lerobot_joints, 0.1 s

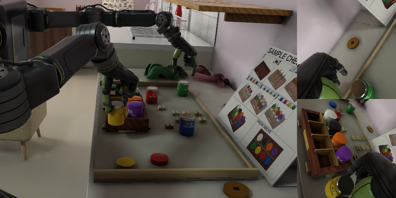R joints 69 66 -61 132 -102 68 -159, 387 -170 892, 0 0 -100, 71 70 0, 25, tips 15 18 124, 15 73 125, 6 45 63, -11 43 56, -22 42 51. L joints 90 37 -85 59 90 -57 -4, 673 244 888, 0 1 -100, -90 43 1, 37, tips 15 -11 124, 15 -82 125, 6 -43 74, -10 -40 66, -21 -39 60. Torso joints 307. Base. Camera 347 -1031 1208, 14 94 -32, 99 -12 6
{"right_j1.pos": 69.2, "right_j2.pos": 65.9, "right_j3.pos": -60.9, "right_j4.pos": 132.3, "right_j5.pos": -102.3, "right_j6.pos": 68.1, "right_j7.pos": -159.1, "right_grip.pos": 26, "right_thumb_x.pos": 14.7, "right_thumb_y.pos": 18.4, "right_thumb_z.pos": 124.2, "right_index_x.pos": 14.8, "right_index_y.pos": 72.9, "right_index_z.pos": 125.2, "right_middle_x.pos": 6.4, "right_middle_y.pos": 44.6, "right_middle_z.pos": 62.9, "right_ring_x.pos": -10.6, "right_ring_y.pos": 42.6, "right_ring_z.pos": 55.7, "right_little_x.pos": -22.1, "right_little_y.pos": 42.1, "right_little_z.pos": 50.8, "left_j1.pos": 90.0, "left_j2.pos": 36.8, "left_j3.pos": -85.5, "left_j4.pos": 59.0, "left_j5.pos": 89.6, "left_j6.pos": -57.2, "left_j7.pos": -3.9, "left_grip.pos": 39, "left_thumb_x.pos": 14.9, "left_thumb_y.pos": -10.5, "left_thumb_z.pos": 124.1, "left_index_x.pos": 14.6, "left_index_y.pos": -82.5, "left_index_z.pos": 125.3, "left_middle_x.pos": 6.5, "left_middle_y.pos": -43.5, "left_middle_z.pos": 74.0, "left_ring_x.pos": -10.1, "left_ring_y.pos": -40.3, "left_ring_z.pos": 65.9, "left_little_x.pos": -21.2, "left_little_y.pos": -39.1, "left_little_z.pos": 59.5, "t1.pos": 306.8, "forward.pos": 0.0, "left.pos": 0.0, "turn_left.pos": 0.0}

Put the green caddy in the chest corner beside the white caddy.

{"right_j1.pos": 75.0, "right_j2.pos": 55.9, "right_j3.pos": -60.4, "right_j4.pos": 131.5, "right_j5.pos": -103.2, "right_j6.pos": 75.9, "right_j7.pos": -150.4, "right_grip.pos": 10, "right_thumb_x.pos": 15.3, "right_thumb_y.pos": 30.2, "right_thumb_z.pos": 122.3, "right_index_x.pos": 16.1, "right_index_y.pos": 60.9, "right_index_z.pos": 123.1, "right_middle_x.pos": 6.4, "right_middle_y.pos": 44.7, "right_middle_z.pos": 62.8, "right_ring_x.pos": -10.8, "right_ring_y.pos": 42.8, "right_ring_z.pos": 55.4, "right_little_x.pos": -21.7, "right_little_y.pos": 42.0, "right_little_z.pos": 50.8, "left_j1.pos": 89.9, "left_j2.pos": 36.7, "left_j3.pos": -85.4, "left_j4.pos": 58.9, "left_j5.pos": 89.6, "left_j6.pos": -57.2, "left_j7.pos": -3.9, "left_grip.pos": 38, "left_thumb_x.pos": 14.9, "left_thumb_y.pos": -10.5, "left_thumb_z.pos": 124.1, "left_index_x.pos": 14.6, "left_index_y.pos": -82.6, "left_index_z.pos": 125.3, "left_middle_x.pos": 6.5, "left_middle_y.pos": -43.4, "left_middle_z.pos": 73.3, "left_ring_x.pos": -10.1, "left_ring_y.pos": -40.3, "left_ring_z.pos": 65.0, "left_little_x.pos": -20.9, "left_little_y.pos": -39.0, "left_little_z.pos": 59.6, "t1.pos": 306.8, "forward.pos": -0.1, "left.pos": 0.1, "turn_left.pos": 0.0}
